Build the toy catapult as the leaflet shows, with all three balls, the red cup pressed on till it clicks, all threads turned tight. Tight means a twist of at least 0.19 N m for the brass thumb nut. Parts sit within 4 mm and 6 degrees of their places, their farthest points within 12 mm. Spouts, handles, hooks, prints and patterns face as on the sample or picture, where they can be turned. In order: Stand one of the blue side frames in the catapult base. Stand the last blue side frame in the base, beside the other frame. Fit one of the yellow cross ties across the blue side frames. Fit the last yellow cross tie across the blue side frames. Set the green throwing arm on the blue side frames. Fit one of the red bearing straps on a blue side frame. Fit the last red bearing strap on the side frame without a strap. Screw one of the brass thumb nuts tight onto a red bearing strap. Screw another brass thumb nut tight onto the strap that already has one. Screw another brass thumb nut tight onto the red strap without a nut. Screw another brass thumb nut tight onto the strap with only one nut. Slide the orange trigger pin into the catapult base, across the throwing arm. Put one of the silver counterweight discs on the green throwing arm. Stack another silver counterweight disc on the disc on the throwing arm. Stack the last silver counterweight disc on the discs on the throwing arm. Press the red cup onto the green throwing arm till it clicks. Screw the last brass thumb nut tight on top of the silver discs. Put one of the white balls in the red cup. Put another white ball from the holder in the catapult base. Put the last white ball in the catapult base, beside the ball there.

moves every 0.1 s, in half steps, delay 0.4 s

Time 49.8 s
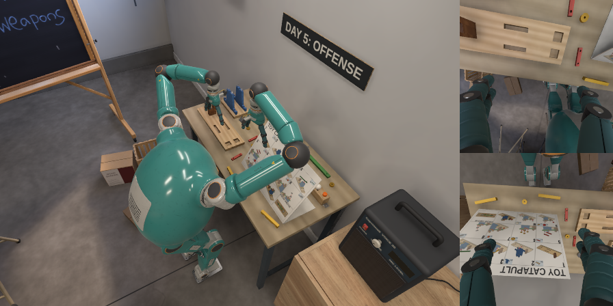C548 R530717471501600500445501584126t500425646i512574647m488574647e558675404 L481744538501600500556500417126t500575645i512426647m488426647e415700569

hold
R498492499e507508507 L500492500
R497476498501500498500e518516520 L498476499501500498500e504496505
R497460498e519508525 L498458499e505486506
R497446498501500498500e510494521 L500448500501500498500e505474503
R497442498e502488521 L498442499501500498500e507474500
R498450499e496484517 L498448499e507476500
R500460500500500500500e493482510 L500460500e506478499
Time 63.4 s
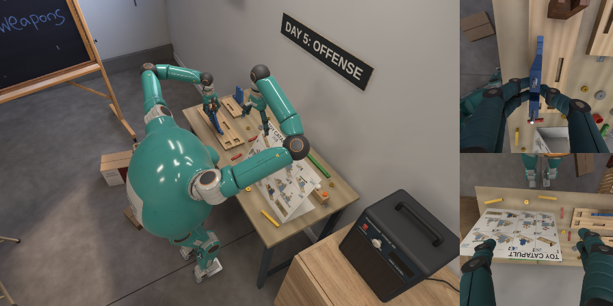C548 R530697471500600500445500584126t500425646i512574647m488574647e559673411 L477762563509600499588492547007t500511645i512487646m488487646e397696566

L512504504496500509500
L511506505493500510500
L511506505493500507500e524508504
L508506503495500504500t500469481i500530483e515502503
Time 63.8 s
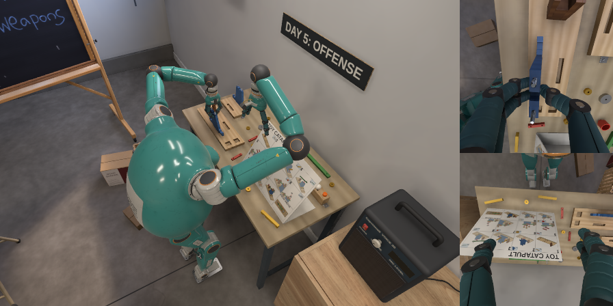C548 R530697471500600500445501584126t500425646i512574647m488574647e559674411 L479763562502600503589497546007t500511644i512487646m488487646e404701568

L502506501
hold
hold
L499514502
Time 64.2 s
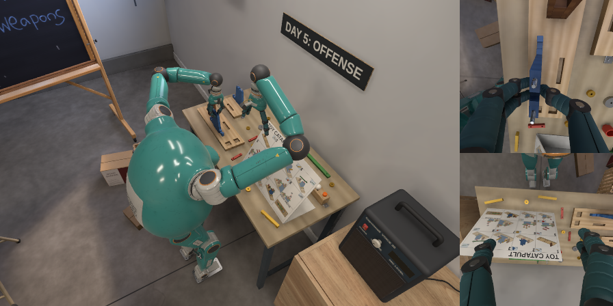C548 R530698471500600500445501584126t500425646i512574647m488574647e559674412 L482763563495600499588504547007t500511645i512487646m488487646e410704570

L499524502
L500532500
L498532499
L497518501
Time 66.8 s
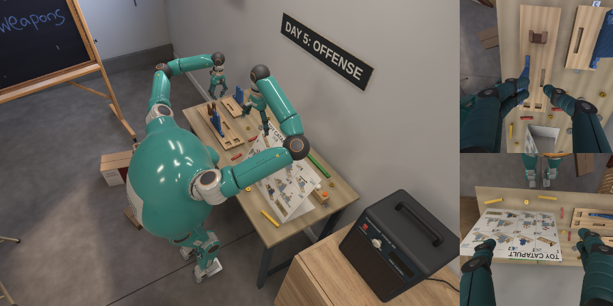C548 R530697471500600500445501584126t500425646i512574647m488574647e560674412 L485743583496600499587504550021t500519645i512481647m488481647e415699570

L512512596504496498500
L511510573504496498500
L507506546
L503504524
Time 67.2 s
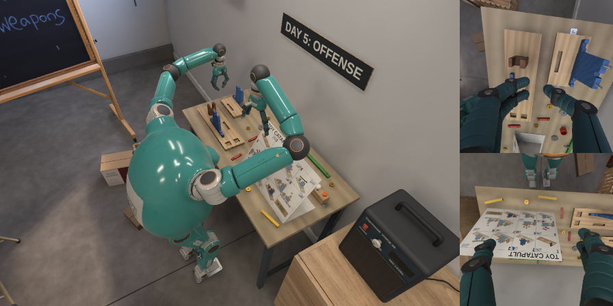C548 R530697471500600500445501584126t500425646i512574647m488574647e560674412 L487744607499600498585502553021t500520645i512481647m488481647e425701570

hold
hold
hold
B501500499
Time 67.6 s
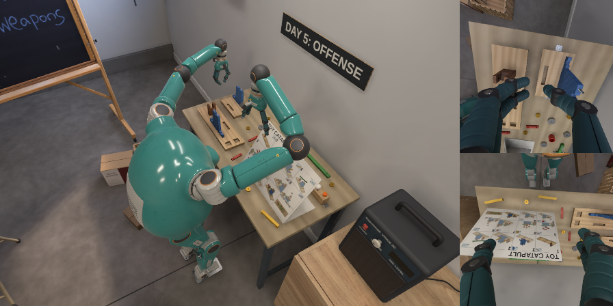C548 R530697471500600500445501584126t500425646i512574647m488574647e560674412 L489746622500600499583501555021t500520645i512481647m488481647e440701568

B508501489
B520502474
B529503462
B528503464
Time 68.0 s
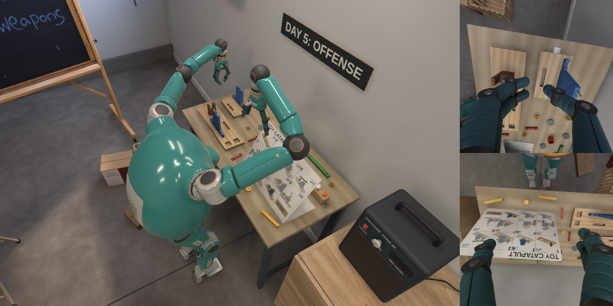C548 R530697471500600500445501584126t500425646i512574647m488574647e560674412 L489746623500600500583500555021t500520645i512481647m488481647e441701568

B518502477
hold
hold
hold
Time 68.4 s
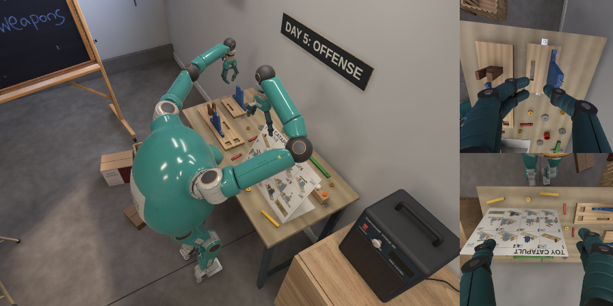C548 R537697469501600500451500587126t500425646i512574647m488574647e563674409 L507746624500600500587500550021t500520645i512481647m488481647e455701573

hold
hold
hold
hold
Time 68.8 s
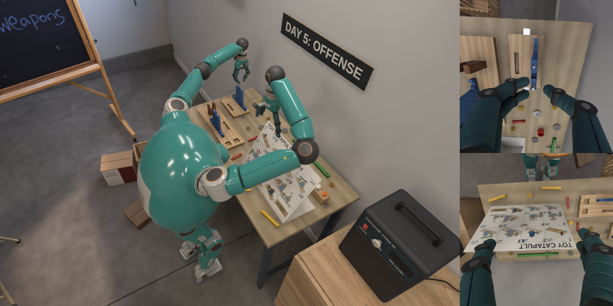C548 R543697468500600500454500589126t500425646i512574647m488574647e566674407 L518746625500600500589500546021t500520645i512481647m488481647e465701575

hold
hold
L502504501t500501501i500499500m500499500
L500518500t500504501i500497500m500497500
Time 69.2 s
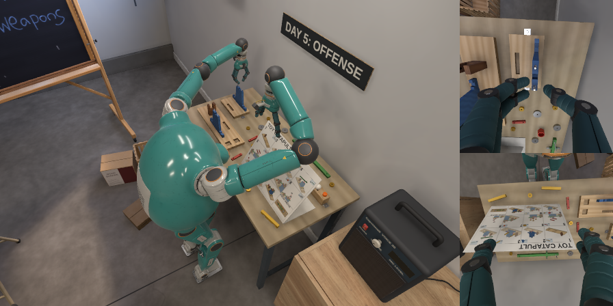C548 R543698469500600499454501589126t500425646i512574647m488574647e566674407 L519746625500600500589500546021t500520645i512481647m488481647e464701575

L498534499t500503500
L496550498
L498560499502500501500
L500556500
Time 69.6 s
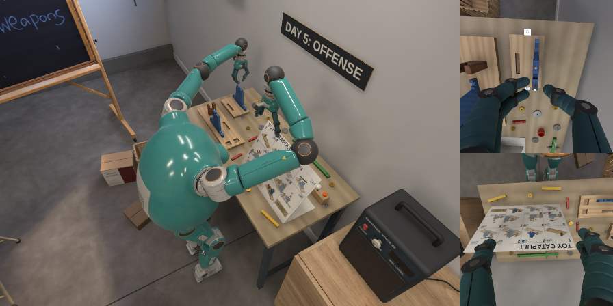C548 R543698469500600500454501589126t500425646i512574647m488574647e566674407 L518746625500600500589500546021t500520645i512481647m488481647e464701575

L500546500
L500538500
L500530500
L500518500
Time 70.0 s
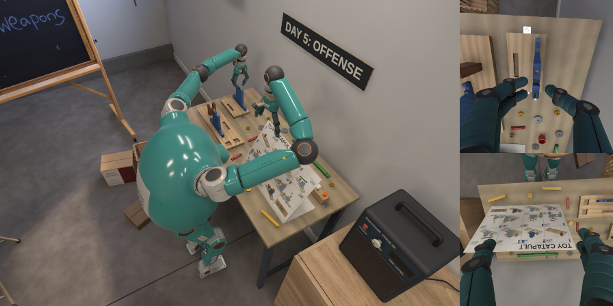C548 R543697469500600500454500589126t500425646i512574647m488574647e566674407 L518756625499600501589500546027t500523645i512479647m488479647e462706576

hold
hold
hold
Lt500496500i500506500m500505500
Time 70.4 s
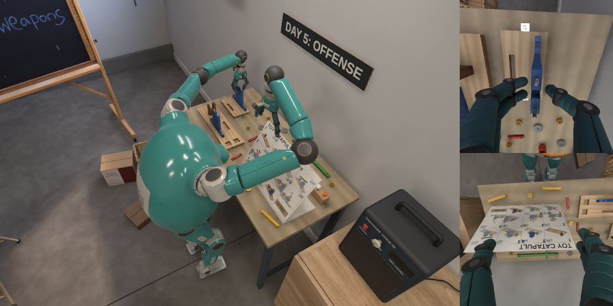C548 R543697469500600500454500589126t500425646i512574647m488574647e566674407 L518765625499600501589500546027t500523645i512478647m488478647e461710576

hold
Lt500496500i500506500m500506500
Lt500496501i500506500m500506500
Lt500496500i500506500m500506500
Lt500495500i500506500m500506500
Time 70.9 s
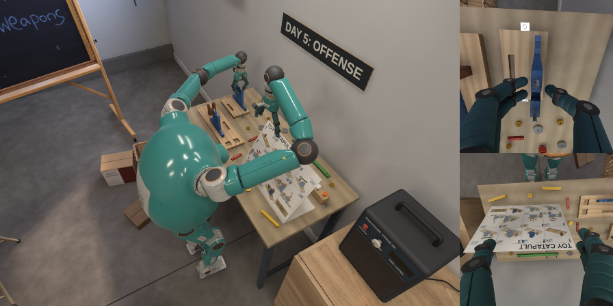C548 R543697469500600500454501589126t500425646i512574647m488574647e566674407 L518766625499600501589500546026t500522645i512479647m488479647e461710576

Lt500494500i500503500m500506500
Lt500493498i500506498m500505498
Lt500480490i500517492m500515492
Lt500469480i500526485m500525485
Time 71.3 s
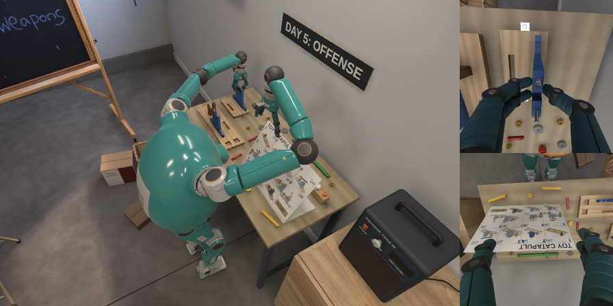C548 R543697469500600500454501589126t500425646i512574647m488574647e566674407 L518766625499600501589500546013t500517646i512487647m488486647e461710576

Lt500466477i500529483m500528484
Lt500466478i500529484m500528485
hold
hold
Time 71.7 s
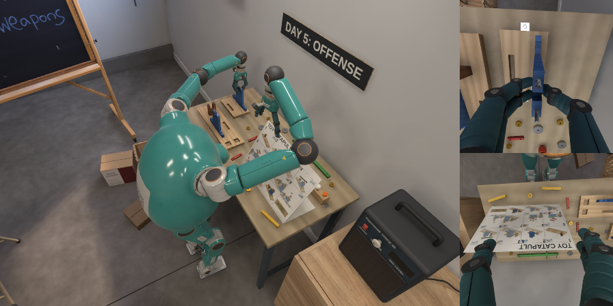C548 R543698469500600500454501589126t500425646i512574647m488574647e566674407 L518766625499600501589500546008t500514646i512489647m488489647e461710576

L500486500
L500470500
L500462500
L500460500
R500500500 L499460502
L501460498
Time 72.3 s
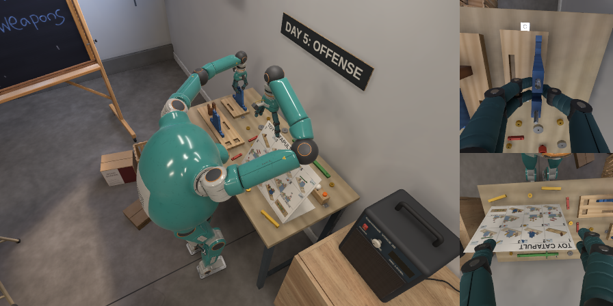C548 R543697469500600500454501589126t500425646i512574647m488574647e566674407 L518765625499600501589501546007t500513645i512489647m488489646e461710576

L507464483500502500500
L515468465500508500500
L526484439500514500500
L534502421498516499500
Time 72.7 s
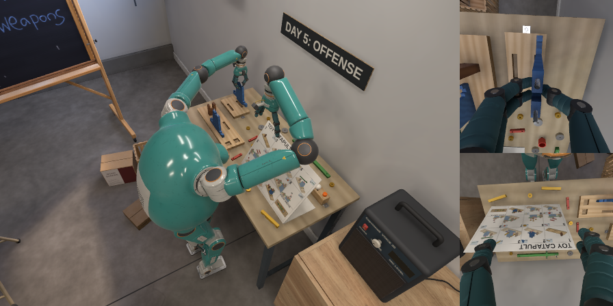C548 R543697469500600500454501589126t500425646i512574647m488574647e566674407 L518756625499600501589500546007t500513645i512489647m488489646e462706576

L536510413498518499500
L534508416498518499500
L525506436497514501500
L517504459497508501500
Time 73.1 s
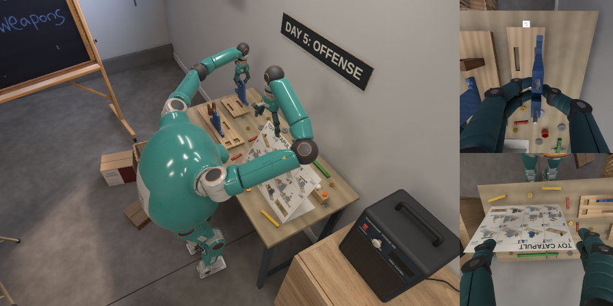C548 R543697469500600500454501589126t500425646i512574647m488574647e566674407 L521750617500600501591500541007t500513645i512489647m488489646e460704577

L509502480
L503500495
hold
hold
